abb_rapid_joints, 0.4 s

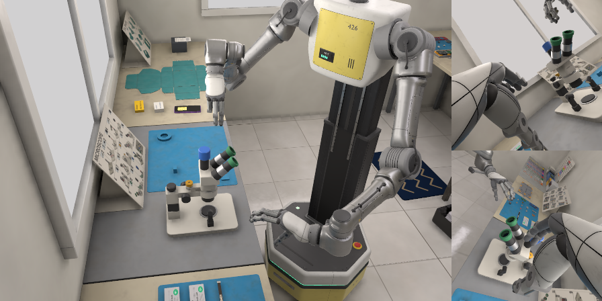R joints 21 33 -11 133 51 -98 5, 530 -214 1133, -1 -1 -100, 72 69 -1, 78, tips 11 4 134, 25 98 136, 7 98 135, -11 43 71. L joints 25 23 -8 63 112 -63 -92, 672 157 928, 30 -68 -67, -27 61 -74, 104, tips 9 10 133, 25 -112 135, 6 -113 135, -11 -113 131. Torso joints 918. Base. Camera 1396 696 1891, -57 -57 -59, -71 70 1
T_ROB_R: MoveAbsJ [20.9,33.4,-11.1,133.5,51.1,-98.4,5.5], vmax, fine, tool0;
T_ROB_R: g_MoveTo 77.8;
T_ROB_R: Set_thumb [11.0,4.0,133.7];
T_ROB_R: Set_index [25.4,97.9,135.5];
T_ROB_R: Set_middle [7.0,98.0,135.1];
T_ROB_R: Set_ring [-11.1,43.0,71.1];
T_ROB_L: MoveAbsJ [25.0,22.9,-7.7,63.1,112.2,-62.6,-92.1], vmax, fine, tool0;
T_ROB_L: g_MoveTo 103.7;
T_ROB_L: Set_thumb [8.8,10.0,133.1];
T_ROB_L: Set_index [24.9,-112.4,134.9];
T_ROB_L: Set_middle [6.5,-112.6,135.3];
T_ROB_L: Set_ring [-11.4,-113.3,131.3];
Set_torso [918.1];
Set_base [0.0,0.0,0.0];

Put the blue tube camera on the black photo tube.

T_ROB_R: MoveAbsJ [20.5,33.8,-10.7,134.1,51.9,-98.9,5.7], vmax, fine, tool0;
T_ROB_R: g_MoveTo 77.9;
T_ROB_R: Set_thumb [10.8,4.4,133.7];
T_ROB_R: Set_index [25.2,98.3,135.5];
T_ROB_R: Set_middle [6.9,98.2,135.1];
T_ROB_R: Set_ring [-11.1,43.3,70.4];
T_ROB_L: MoveAbsJ [24.9,22.9,-7.8,63.2,112.1,-62.5,-92.0], vmax, fine, tool0;
T_ROB_L: Set_thumb [8.8,9.9,133.1];
T_ROB_L: Set_middle [6.5,-112.5,135.3];
